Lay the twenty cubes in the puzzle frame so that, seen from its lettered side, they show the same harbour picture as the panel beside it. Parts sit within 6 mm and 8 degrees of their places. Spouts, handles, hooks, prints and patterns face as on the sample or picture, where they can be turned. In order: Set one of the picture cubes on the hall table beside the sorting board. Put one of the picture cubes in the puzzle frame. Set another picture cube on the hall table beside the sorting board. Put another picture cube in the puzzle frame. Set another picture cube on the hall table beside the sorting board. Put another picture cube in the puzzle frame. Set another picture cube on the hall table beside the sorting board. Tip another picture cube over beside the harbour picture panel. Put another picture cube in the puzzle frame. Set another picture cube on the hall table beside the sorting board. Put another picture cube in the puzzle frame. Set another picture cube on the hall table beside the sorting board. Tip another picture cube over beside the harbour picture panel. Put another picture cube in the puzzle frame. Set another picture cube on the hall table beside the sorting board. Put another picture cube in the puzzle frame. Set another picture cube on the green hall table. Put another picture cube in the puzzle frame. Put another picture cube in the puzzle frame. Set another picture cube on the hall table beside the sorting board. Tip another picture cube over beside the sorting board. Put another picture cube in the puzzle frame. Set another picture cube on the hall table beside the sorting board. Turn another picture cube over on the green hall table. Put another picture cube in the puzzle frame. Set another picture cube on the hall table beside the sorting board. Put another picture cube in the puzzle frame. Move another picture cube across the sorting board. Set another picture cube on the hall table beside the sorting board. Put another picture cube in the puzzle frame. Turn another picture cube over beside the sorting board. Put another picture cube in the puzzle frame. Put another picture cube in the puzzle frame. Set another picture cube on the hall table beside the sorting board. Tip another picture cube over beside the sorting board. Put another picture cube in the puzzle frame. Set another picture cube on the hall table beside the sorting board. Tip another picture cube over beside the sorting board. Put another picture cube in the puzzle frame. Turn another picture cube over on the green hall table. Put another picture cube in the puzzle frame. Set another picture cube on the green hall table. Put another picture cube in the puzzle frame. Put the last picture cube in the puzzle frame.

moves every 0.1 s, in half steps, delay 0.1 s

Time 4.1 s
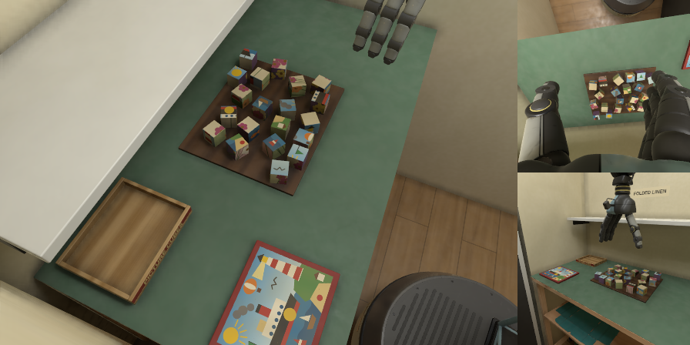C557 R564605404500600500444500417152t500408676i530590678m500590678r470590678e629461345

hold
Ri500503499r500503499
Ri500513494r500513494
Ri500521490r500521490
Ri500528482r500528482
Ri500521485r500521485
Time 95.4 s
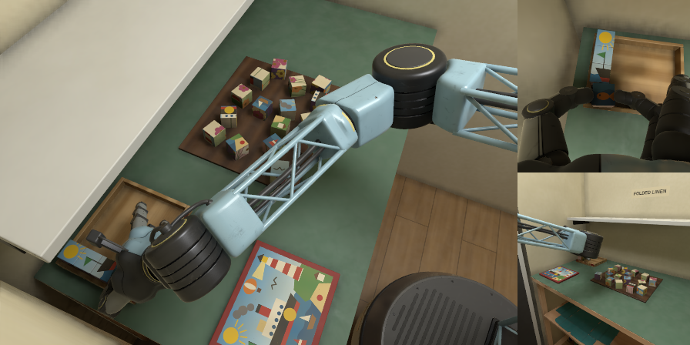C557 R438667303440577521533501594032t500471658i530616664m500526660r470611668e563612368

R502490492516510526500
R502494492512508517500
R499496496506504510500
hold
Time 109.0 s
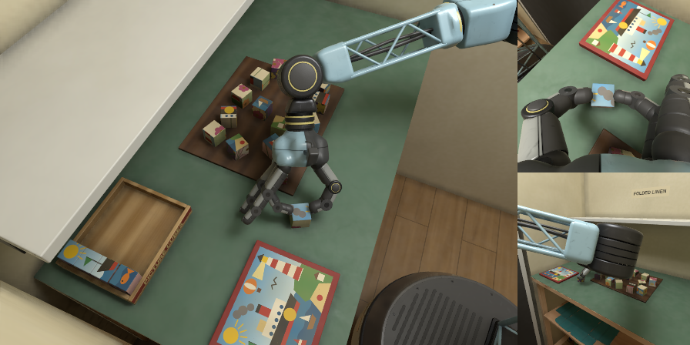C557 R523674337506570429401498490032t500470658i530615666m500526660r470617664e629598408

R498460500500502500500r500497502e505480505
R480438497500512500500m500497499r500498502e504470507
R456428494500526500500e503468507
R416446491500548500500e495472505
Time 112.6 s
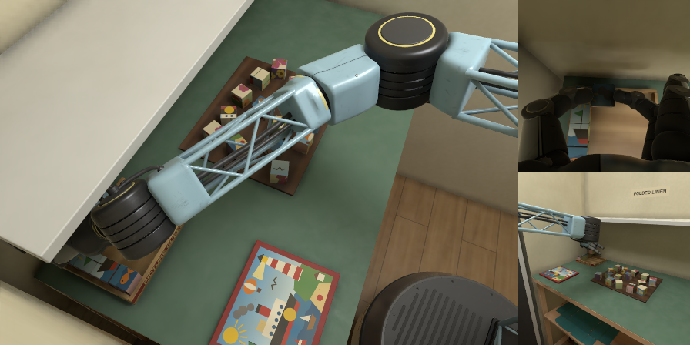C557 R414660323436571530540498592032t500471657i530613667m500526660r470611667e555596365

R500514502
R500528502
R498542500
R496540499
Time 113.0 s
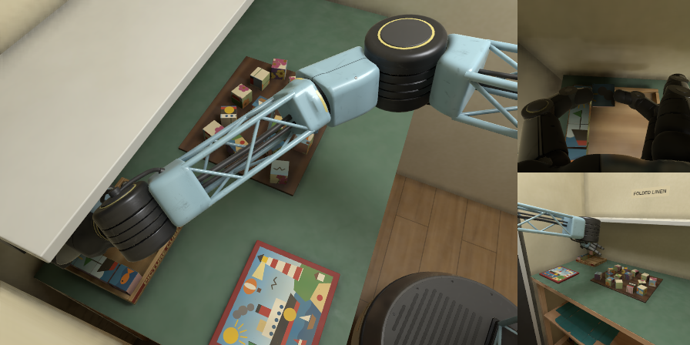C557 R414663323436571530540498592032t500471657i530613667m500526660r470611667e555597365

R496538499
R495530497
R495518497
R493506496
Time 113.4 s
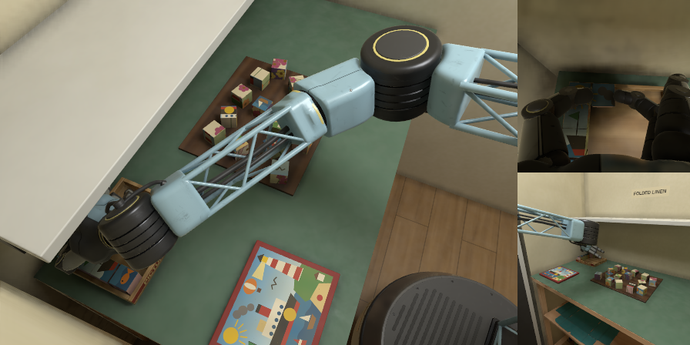C557 R413670323436571530540498592032t500471657i530613667m500526660r470611667e554600363

R496500499
hold
hold
hold
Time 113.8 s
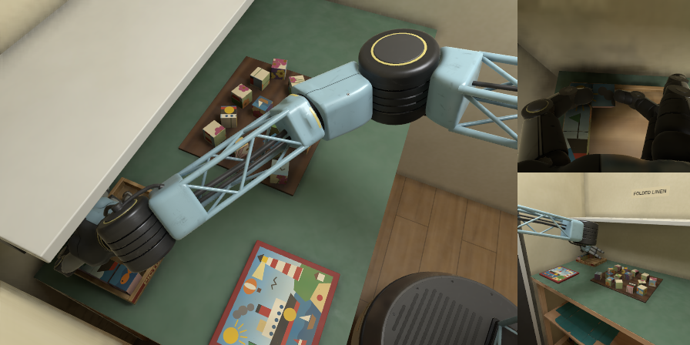C557 R413671322436571530540498592032t500471657i530613667m500526660r470611667e554601362

hold
R498500500
Ri500503498
Rt500501500i500501499m500499500
Rt500499500i500501500m500501500
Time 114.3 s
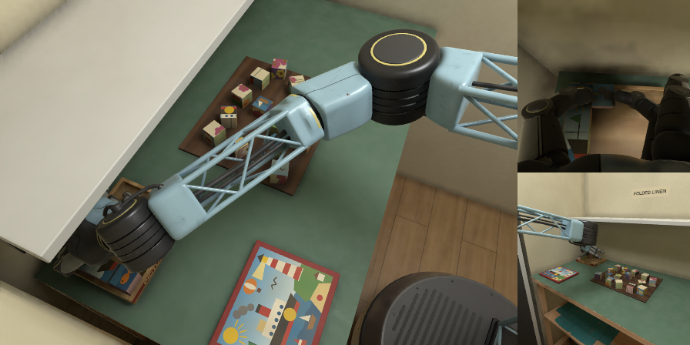C557 R412671322436571530540498592032t500471657i530613667m500526661r470611667e554601361

hold
R500498500t500498500m500502500
R500482500t500498500i500499501e500498502
R505466505t500497500i500502499m500504500r500502499e506490512
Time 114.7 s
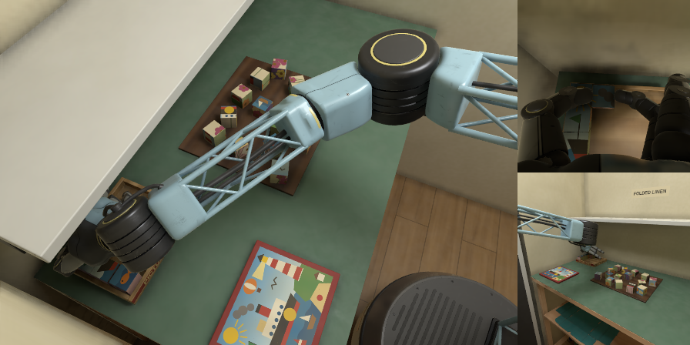C557 R412671322436571530540498592034t500470657i530612667m500528661r470611667e554601361

R526458531i500507494m500503500r500508495e522484536
R551462563500502500500t500498501i500507494r500510493e549482565
R571476592i500509492r500509493e575490585
R583490603i500510492r500506495e590496591
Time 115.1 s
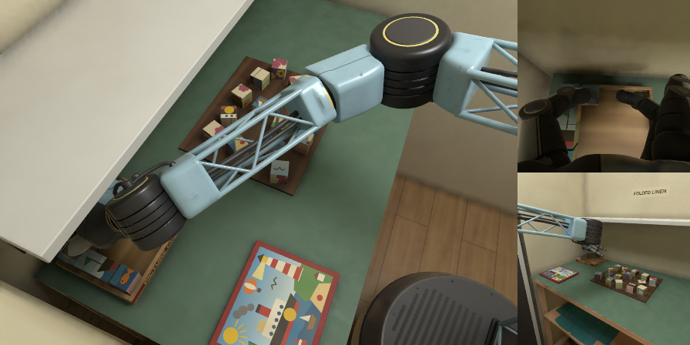C557 R419663330436571531541498591039t500468657i530614666m500531661r470619662e558598368

R588500609i500508493m500500499r500504496e599498589
R587502611i500507494e602496583
R585500610i500505496r500503497e602496575
R587502611r500503497e605494570
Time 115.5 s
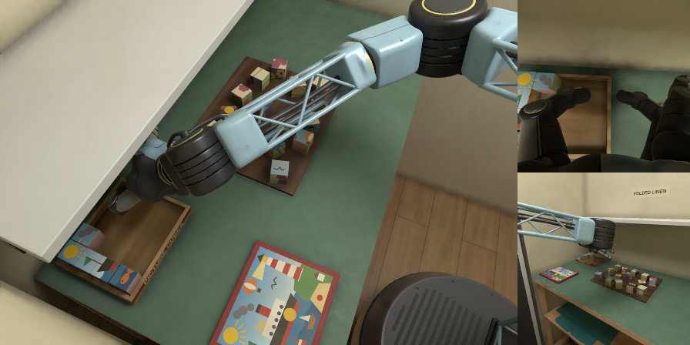C557 R435663352436570530541498591040t500467658i530620662m500530660r470621660e577597386

R587500611499498496500i500505496r500503497e606490564
R587500611497496493500r500503497
R585500610496494493500i500501499
R586500608496494491500i500501499r500503497
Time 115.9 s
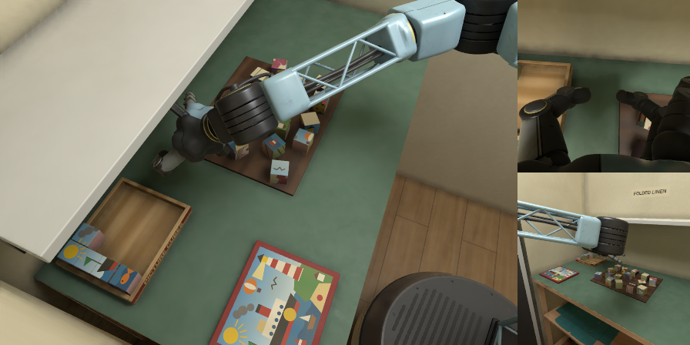C557 R451663371437572529540498592040t500467658i530624657m500530660r470620661e598595399

R585498610496494489500
R586498608497492487500e595460534
R585500610495490487500r500503497
R585500610495490487500r500506494
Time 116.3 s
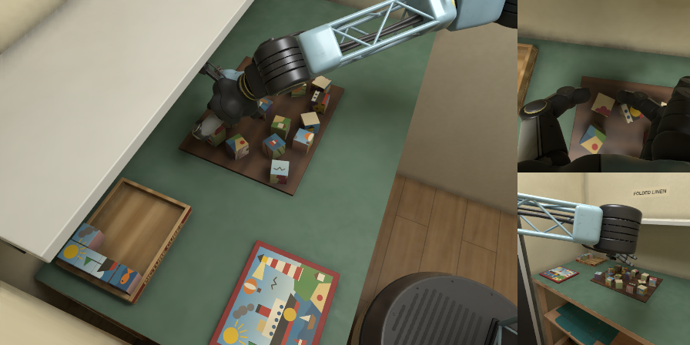C557 R470663395441577524534497594040t500467658i530623658m500530660r470618663e619588408

R583498610495492487500e576452520
R584496608495492485500e571462514
R585498610495490485500e563468511
R585498610497490485500e560470508
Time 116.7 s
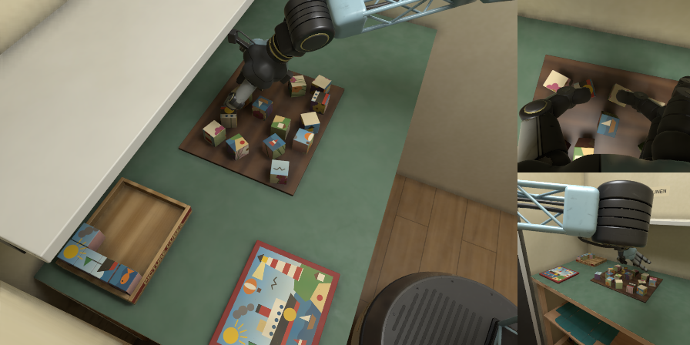C557 R487663417447583518528498596040t500467658i530623658m500530660r470619662e635580412

R585498610497490485500e556474505
R584500608497492485500e547488503
R580504605497492487500e541494501
R574510595497492487500e529500500
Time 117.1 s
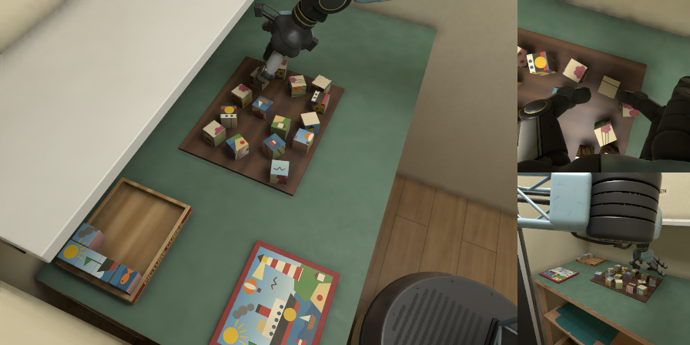C557 R504663439454588512521497598040t500467658i530623658m500531660r470619662e646575413

R552522568498494489500e515510499
R528530537
R509526512
hold
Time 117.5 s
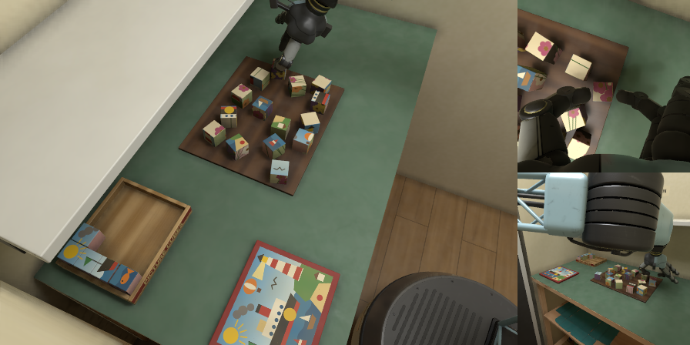C557 R513667451459591509517498598040t500467658i530623658m500531660r470619662e650577413

hold
R499500498
hold
hold
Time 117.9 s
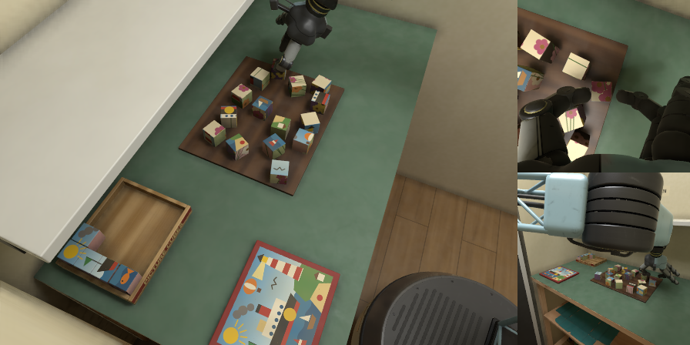C557 R514668451459591510518497598040t500467658i530623658m500531660r470619662e650578413

hold
R499510498
R495520497
R495526497
R498520500t500502500m500499500
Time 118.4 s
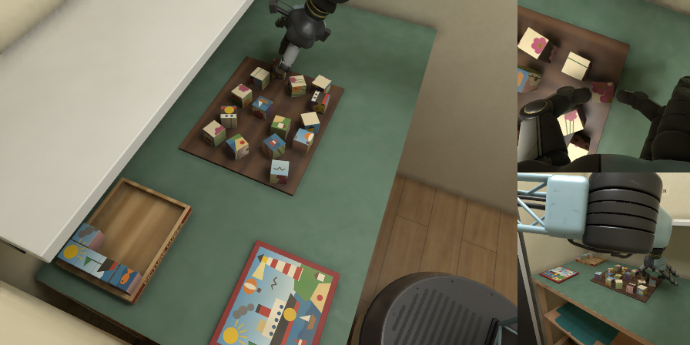C557 R513670451459591510518497598040t500467658i530623658m500531660r470619662e650579413

R502512500t500506500m500495500
R502506500
R500504500m500495500
Rt500499500i500501499m500499500
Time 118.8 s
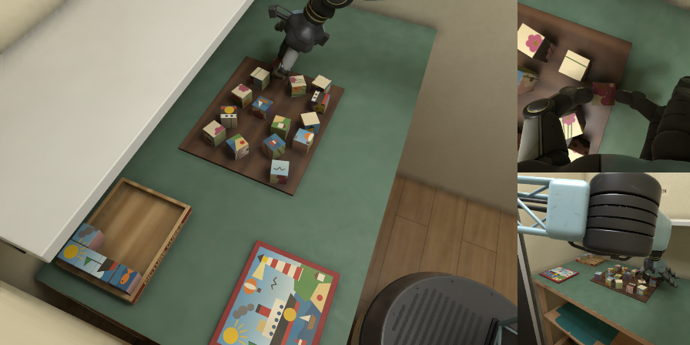C557 R513673451459591510518497598032t500471658i530623658m500527660r470619662e649580413

Rt500499499i500499501m500498499r500503497
R500500502i500496503r500501499
R500498500t500501499i500496504m500497499r500499500
R500496500i500496503
R500494500i500495504r500501499
R500490500t500502500i500495504e500504500
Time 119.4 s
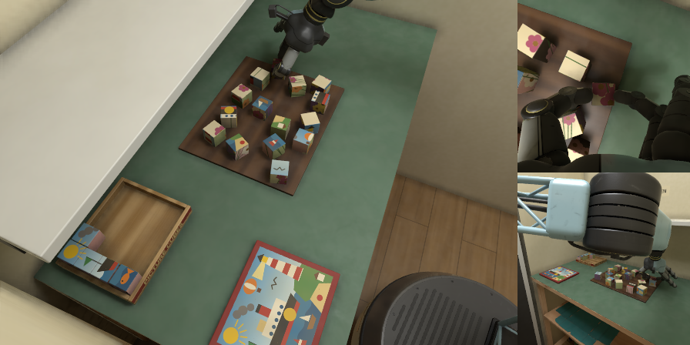C557 R513673451459591510518497598032t500470657i530619662m500526659r470614666e649580413

R500478500i500495504r500504497
R500460498500498500500i500497502
R500428490500496500500m500497499e512460503
R499410471500490500500e518454502
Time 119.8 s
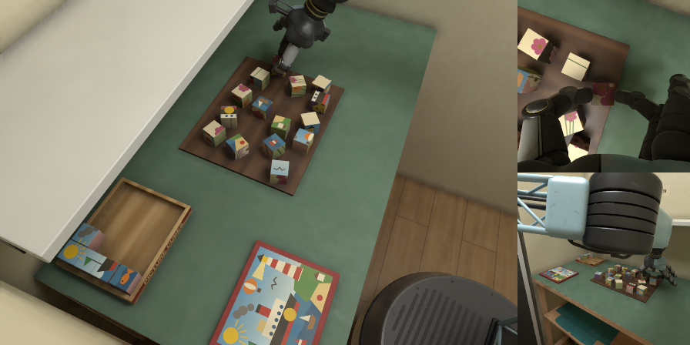C557 R513669451459591510517497598032t500471658i530614666m500526660r470614666e650578413

R498432428500474500500i500498501e522468501
R498470387500460500500e518488500
R497500364500452498500e515506499
R498506360500450500500e508508500
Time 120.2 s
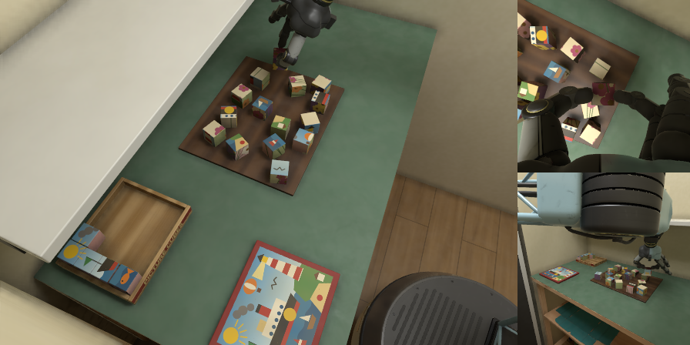C557 R513656438458591504502497600032t500471658i530611667m500526660r470615665e654571413

R496510357498448500500e500514500
R496508359498450500500e492516500
R496504359498450500500e484514500
R496510357498450500500e480518499
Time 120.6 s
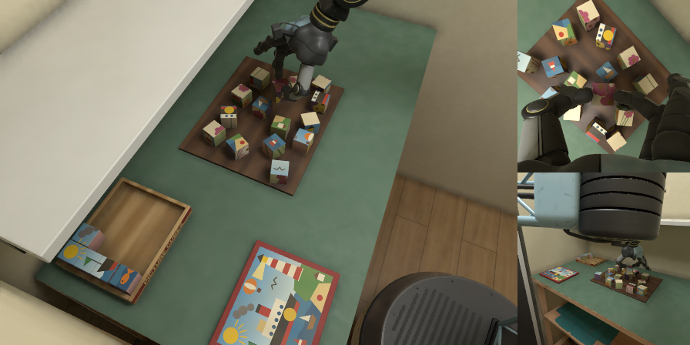C557 R512657410459591490468496595032t500471658i530611668m500526660r470615665e655573413

R496508357498448500500e471520500
R494508357498448500500e461518499
R494510359499450498500e453516499
R494506359499450498500e445516498
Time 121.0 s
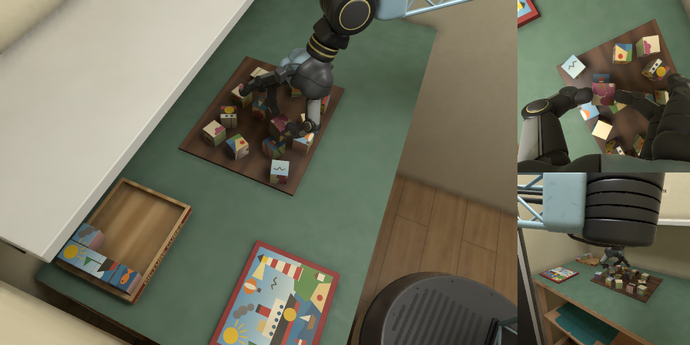C557 R512658382465591477438496578032t500471658i530611668m500526660r470615665e650576413

R496508359498450500500e437514496
R497512364498452500500e432518492
R496536386498460500500e436528491
R495560415498470500500e447542490
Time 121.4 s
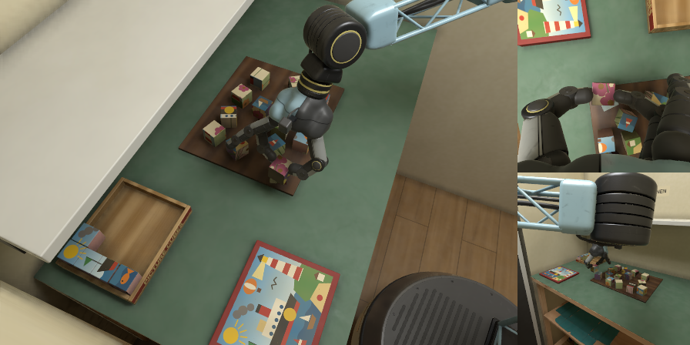C557 R512660354475591466415497553032t500471658i530611668m500526660r470615665e638578412

R498572454498484500500e469548491
R500558484e487538493
R502538499e497524495
R502520500500500500500
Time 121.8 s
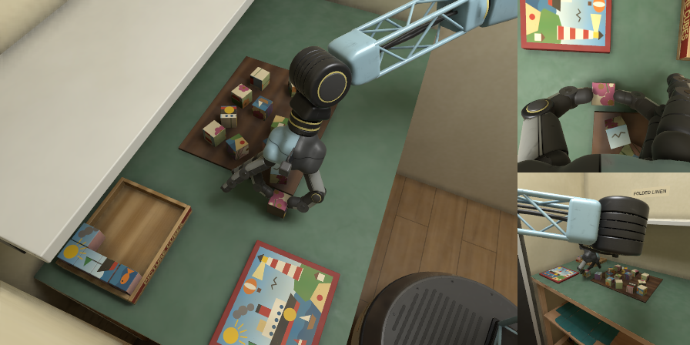C557 R511672342481591462409497540032t500471658i530611668m500526660r470615665e630586410

R500506502
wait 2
Rm500499500r500501499
Rt500501500m500499500r500501500
Rt500499500m500501500
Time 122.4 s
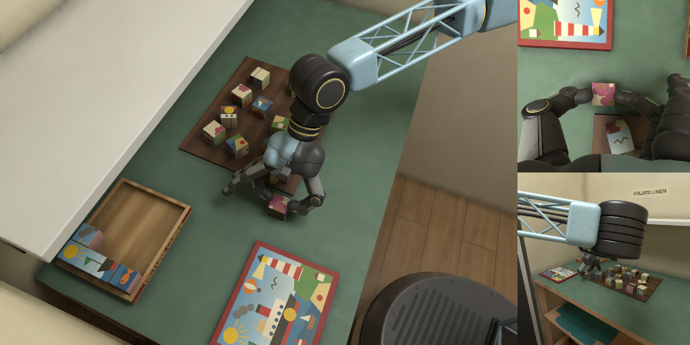C557 R511674342481591462408497540032t500471658i530611668m500526660r470614666e630588410

R500498500r500501499
R500486500502496500500t500498500m500502500
R500474500504490499500t500498500m500502500r500499501
R498474500511470496500t500495500i500507495m500506500r500505496e460468497
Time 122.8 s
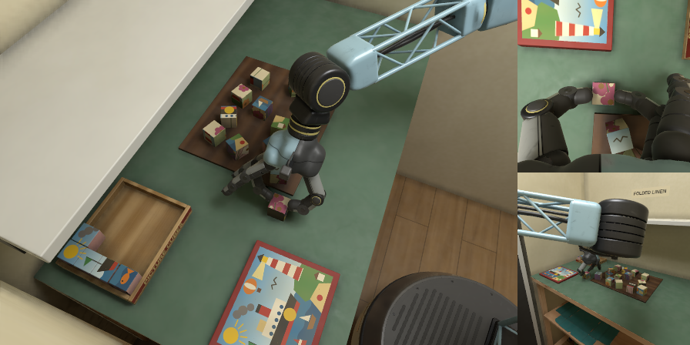C557 R511673342481591463408497539034t500470658i530611668m500527660r470615665e630587410

R497484497518450494500t500499500i500510493m500501500r500507494e434464491
R495494497526434496500i500511492r500507494e419460485
R497496497527428498500i500508494r500505496
R500500498524424502500t500501500i500504496r500505496e434460485
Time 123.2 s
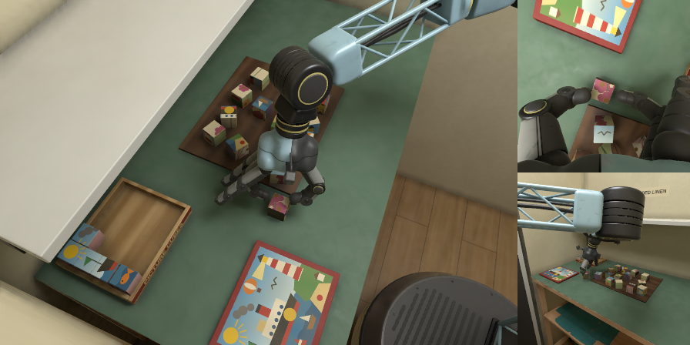C557 R511670342495596471400496503038t500468658i530621660m500529660r470619662e620580409

R500500500522422503500i500502498r500505496e446466485
R500500500518422504500i500503497r500504496e454480485
R500496498513420505500
R500502498509420506500e470484489
